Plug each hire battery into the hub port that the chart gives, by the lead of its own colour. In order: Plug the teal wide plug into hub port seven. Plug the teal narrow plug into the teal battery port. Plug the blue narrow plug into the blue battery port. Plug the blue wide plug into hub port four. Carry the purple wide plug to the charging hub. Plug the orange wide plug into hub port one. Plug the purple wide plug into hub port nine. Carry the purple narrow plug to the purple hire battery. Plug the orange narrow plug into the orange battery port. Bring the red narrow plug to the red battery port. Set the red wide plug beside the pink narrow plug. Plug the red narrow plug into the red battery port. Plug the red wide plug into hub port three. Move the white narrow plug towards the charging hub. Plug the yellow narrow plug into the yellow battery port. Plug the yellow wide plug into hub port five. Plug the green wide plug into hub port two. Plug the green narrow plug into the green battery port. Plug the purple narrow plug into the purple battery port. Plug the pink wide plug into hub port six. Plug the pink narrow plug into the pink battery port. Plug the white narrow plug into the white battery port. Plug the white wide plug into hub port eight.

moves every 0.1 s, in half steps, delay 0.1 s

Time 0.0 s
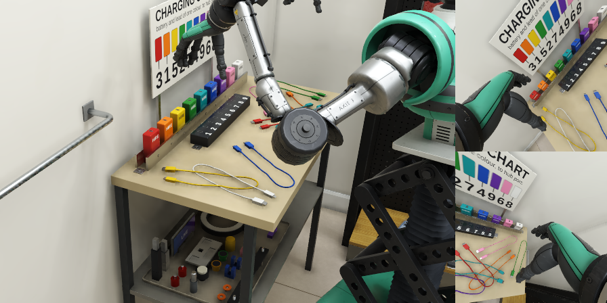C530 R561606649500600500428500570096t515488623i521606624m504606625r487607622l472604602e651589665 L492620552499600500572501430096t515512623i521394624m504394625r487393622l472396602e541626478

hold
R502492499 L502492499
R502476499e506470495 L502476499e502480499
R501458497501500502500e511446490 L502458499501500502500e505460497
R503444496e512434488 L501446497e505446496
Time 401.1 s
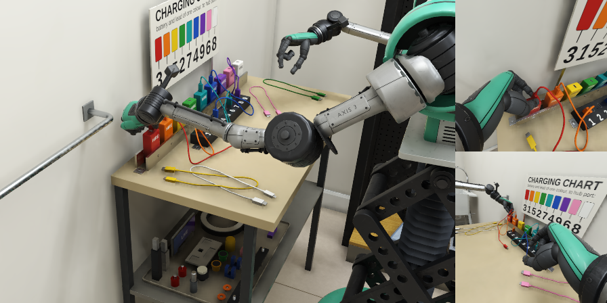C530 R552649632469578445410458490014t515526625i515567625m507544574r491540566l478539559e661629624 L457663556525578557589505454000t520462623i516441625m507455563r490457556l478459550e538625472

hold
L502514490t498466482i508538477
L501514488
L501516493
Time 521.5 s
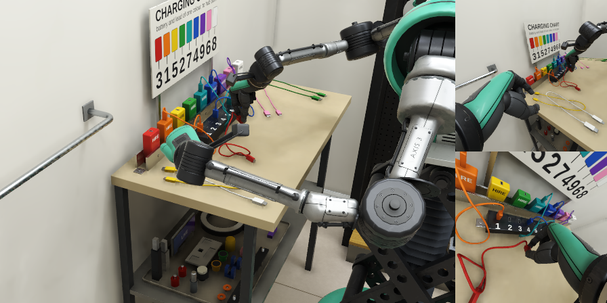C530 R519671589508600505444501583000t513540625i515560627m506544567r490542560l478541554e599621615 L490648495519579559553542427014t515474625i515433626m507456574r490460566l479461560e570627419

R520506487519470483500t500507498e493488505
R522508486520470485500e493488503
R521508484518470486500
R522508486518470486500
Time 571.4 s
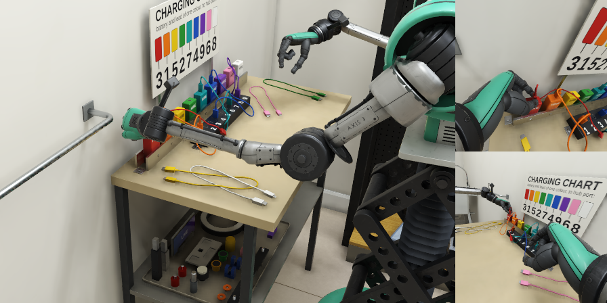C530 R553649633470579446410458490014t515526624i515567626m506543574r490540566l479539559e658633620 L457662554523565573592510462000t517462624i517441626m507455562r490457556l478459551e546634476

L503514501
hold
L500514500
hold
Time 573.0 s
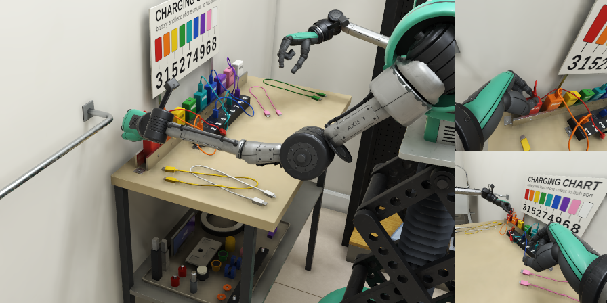C530 R553649633470579446410458490014t515526624i515567626m506543574r490540566l479539559e658633620 L457663554522565573592511462000t520459623i515439626m507455562r490457556l478459551e546634476

Lt495472485i509543475
L504520500
Lt493474486i509545474
hold
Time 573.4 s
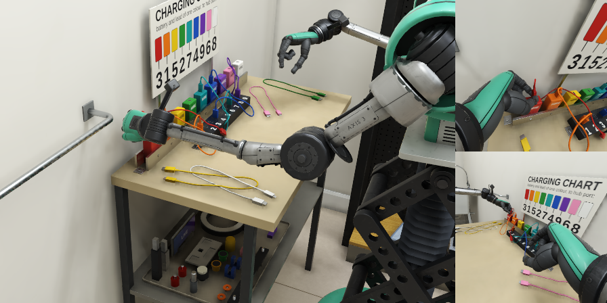C530 R553648633470579446410458490014t515526624i515567626m506543574r490540566l479539559e658633620 L457664554522565573592511462000t522456622i515437626m507455562r490457556l478459551e546634476

hold
hold
Lt492474486i509545473
hold
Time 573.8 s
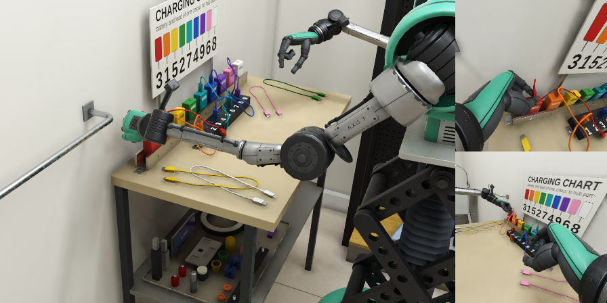C530 R553649633470579446410458490014t515526624i515567626m506543574r490540566l479539559e658633620 L457664554522565573592511462000t522456622i515437626m507455562r490457556l478459551e546634476

hold
L504510505t491474486
L502500505
L502498505
L502496504t492473485i509546471
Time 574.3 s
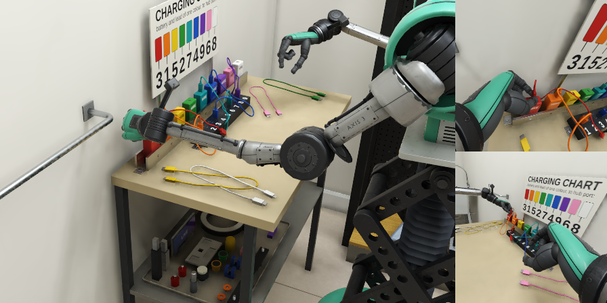C530 R553649633470579446410458490014t515526624i515567626m506543574r490540566l479539559e658633620 L458663554523565572592510462000t519458622i515437626m507455562r490457556l478459551e546634476

hold
Lt496470484i508545472
Lt505466483i507540475
L497510497498500501500t519463482i504525484
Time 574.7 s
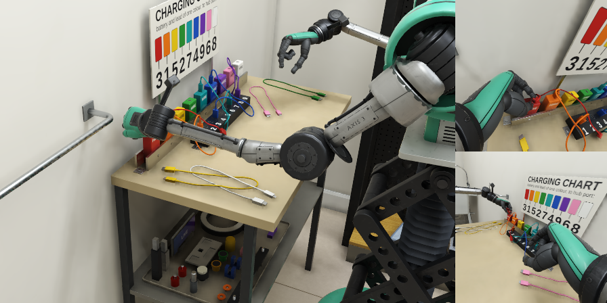C530 R553648633470579446410458490014t515526624i515567626m506543574r490540566l479539559e658633620 L458661555523565572592510462000t500462621i519453621m507455562r490457556l478459551e546634476

Lt515468483i499494507
Li498492509
Li499495505
Li500498502
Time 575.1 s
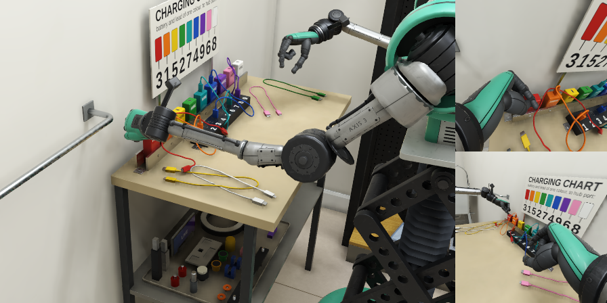C530 R553648632470579446410458490014t515526624i515567626m506543574r490540566l479539559e658633620 L459663553524566571592508461000t508455621i522475609m507455562r490457556l478459551e546634475

Li500499500
L495504502500500500500
hold
hold
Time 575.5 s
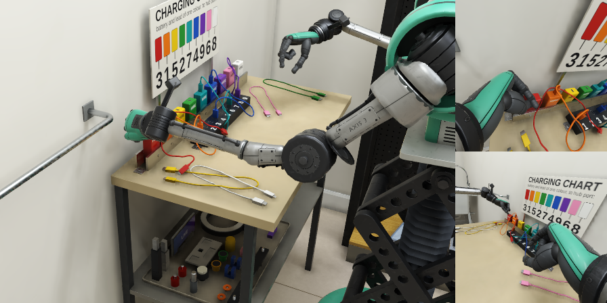C530 R553648632470579446410458490014t515526624i515567626m506543574r490540566l479539559e658633620 L460664553524566571592508461000t509454621i522474609m507455562r490457556l478459551e546634475

Lt510474483i500499501
Li500499502
Lt509476485i500498503r500500499l500499500
L489498509t507483490i499493506m500499498r500499498l500499498
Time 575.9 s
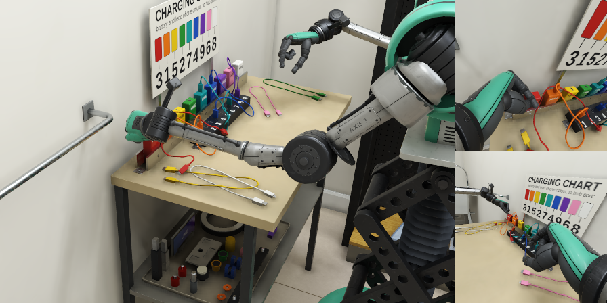C530 R553648632470579446410458490014t515526624i515567626m506543574r490540566l479539559e658633620 L460664553525566570592507461000t510452620i522473610m507455562r490457556l478459551e546635475

Lt506490494i498487509m500499497
Lt505498498i497481511r500499498l500499498
Lt505500500i498482510m500499498r500499498
Lt506485493i500498501m500500502r500500501l500501502
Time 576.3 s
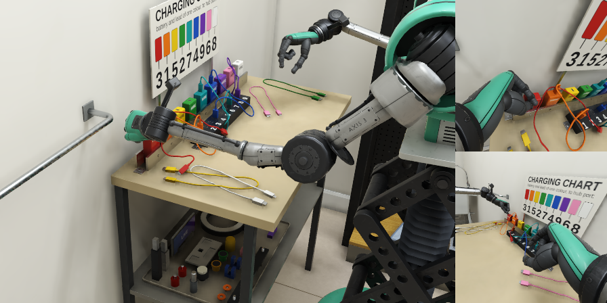C530 R553648633470579446410458490014t515526624i515567626m506543574r490540566l479539559e658633620 L459664553524566571592508461000t509456620i520465617m507454560r490456554l478457549e546634475

Lt508475486i504509493m500501503r500501502
L495500504t508477487i504508494m500501503l501501502
L487484510502492504500t508479489i503504498
L477464517505484507500t507482490i503501500
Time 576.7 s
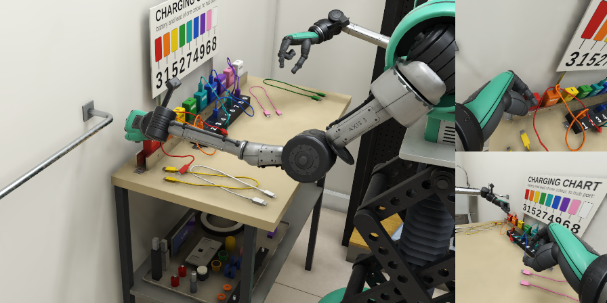C530 R553648633470579446410458490014t515526624i515567626m506543574r490540566l479539559e658633620 L460664553524566571592508461000t509454620i520467615m507455562r490457556l478458551e546634475

L478462514505484507500t507480490i502500500
Lt506487495r500499499
L501498502t505497500i502495503m500499498r500499498l500499498
Lt503513507i500483510m500502512r500503510l501503509
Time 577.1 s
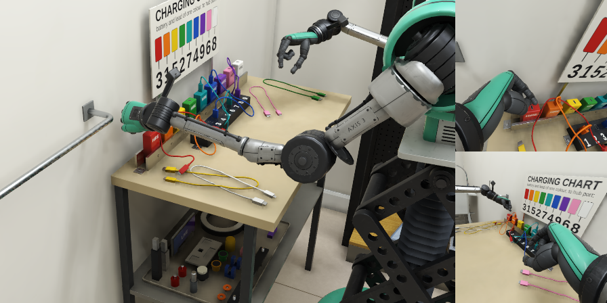C530 R553649633470579446410459490014t515526624i515567626m506543574r490540566l479539559e658633620 L456659556516566574595511469000t509449618i520464617m507455562r490457555l478458551e547635475

Lt503510506
L500500500i500488506
Lt502504502r500500503
Lt502499499i501504499m500499500
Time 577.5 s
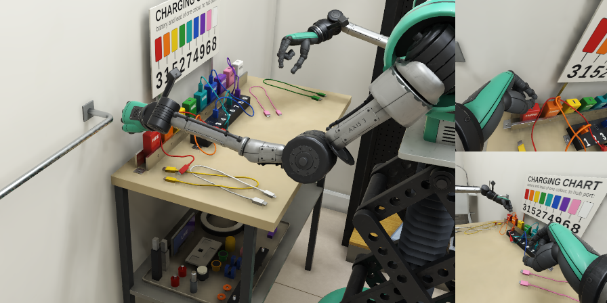C530 R553649633470579446410458490014t515526624i515567626m506543574r490540566l479539559e658633620 L456659556516565574595511469000t511458624i520448626m507457574r490460565l479461559e547635475

Lt502490496i501513495m500500498r500500498l500500499
Lt502494497i501509496r500500499
L502500499t501505500i498496500m499500500
Lt501516502i496482502r500500501l500500501
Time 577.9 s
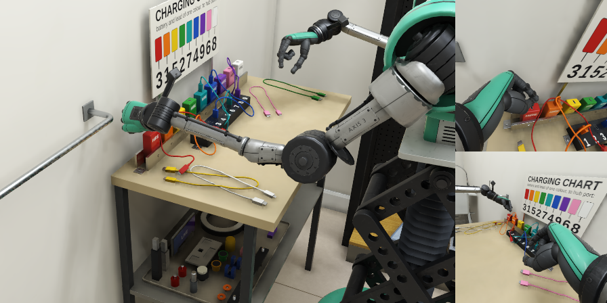C530 R553649633470579446410458490014t515526624i515567626m506543574r490540566l479539559e658633620 L456658556516565574595511469000t511455621i523455624m507457573r490460565l479461559e547635475

Lt501517502i496480502m500500502
Lt501512501i497486501r500500501
Lt501505501
Li498499500
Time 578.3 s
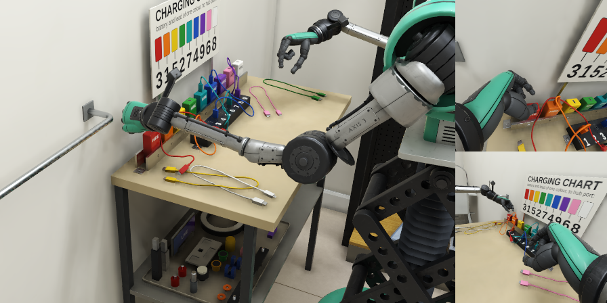C530 R553649633470579446410459490014t515526624i515567626m506543574r490540566l479539559e658633620 L456659556516565574595511469011t512472623i518435626m506457574r490460566l478461560e547635475

Lt501500501i498500500
Lt501499500
Lt501499500
L500494496i499500500
L499488494t502500500
L499480487
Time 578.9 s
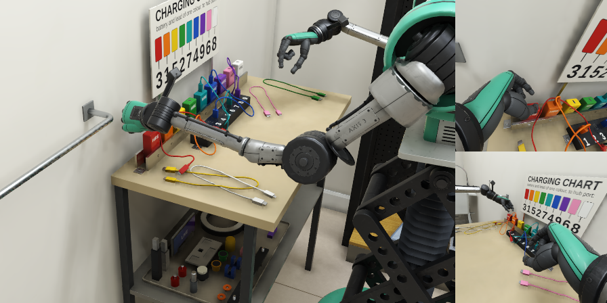C530 R553649633470579446410459490014t515526624i515567626m506543574r490540566l479539559e658633620 L456658555516565574595511469011t514472624i516434626m506457574r490460566l478461560e547635475

L498470481t501500500
L498458470
L497448464
L499438459
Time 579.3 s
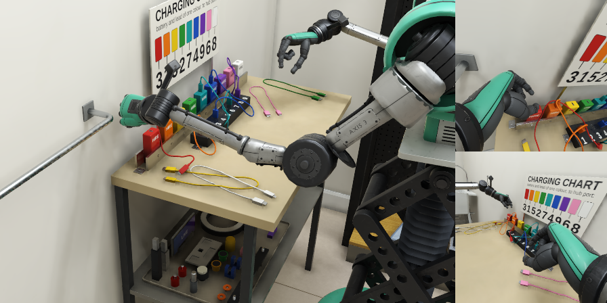C530 R553649633470579446410458490014t515526624i515567626m506543574r490540566l479539559e658633620 L456651550516565574595511470011t515472624i516434626m506457574r490460566l478461560e547635472

L504434455
L522450451501504502500
L544474450500506504500
L565498449501508506500
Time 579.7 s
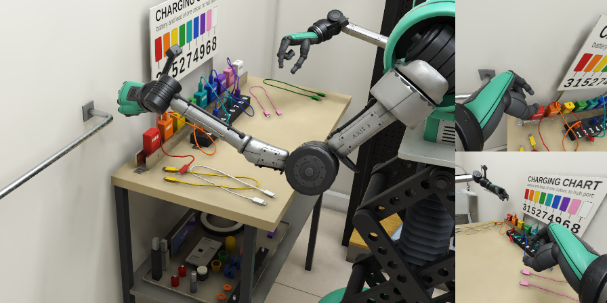C530 R553649633470579446410459490014t515526624i515567626m506543574r490540566l479539559e658633620 L459639541516566574594512468011t515472624i516434626m506457574r490460566l478461560e547635465

L582514448499510507500
L589522450500512509500
L591522449500512509500
L589522450499512507500
